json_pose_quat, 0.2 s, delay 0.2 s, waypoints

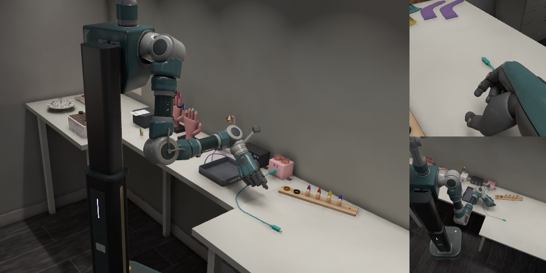R 194 -523 79, 27 -59 -76, -91 -42 1, 16, tips 15 25 124, 15 69 125, 7 43 74, -10 40 66, -21 39 60. Base. Camera -1116 -942 823, 82 43 -38, 48 -88 4
{"arm": {"position": [0.194, -0.523, 0.079], "rotation": [0.188, 0.792, -0.504, 0.290], "gripper": 0.016, "thumb": [0.015, 0.025, 0.124], "index": [0.015, 0.069, 0.125], "middle": [0.007, 0.043, 0.074], "ring": [-0.010, 0.040, 0.066], "little": [-0.021, 0.039, 0.060]}, "base": [0.000, 0.000, 0.000]}

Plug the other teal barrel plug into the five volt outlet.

{"arm": {"position": [0.123, -0.552, 0.068], "rotation": [0.228, 0.710, -0.616, 0.255], "gripper": 0.017, "index": [0.015, 0.070, 0.125]}, "base": [0.000, 0.000, 0.001]}
